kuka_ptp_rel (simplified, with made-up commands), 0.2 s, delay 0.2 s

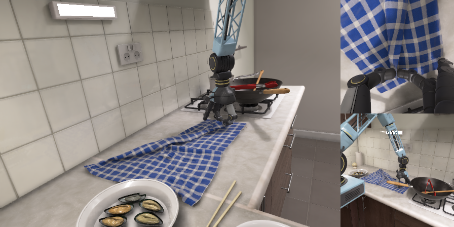R joints -2 44 -20 116 34 24 -11, 627 -149 12, 2 -2 -100, 84 -55 3, 0, tips 0 -15 158, 30 109 170, 0 8 161, -30 102 173. Torso joints 636. Camera 310 746 390, 53 -79 -31, -84 -52 -12

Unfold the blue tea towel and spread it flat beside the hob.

PTP_REL {A1 -1.84, A2 -0.62, A3 -2.80, A4 -2.25, A5 1.36, A6 2.37, A7 2.20}
GRIP(0.4)
SET_ring({ring_x 0.0, ring_y -2.9, ring_z 1.4})
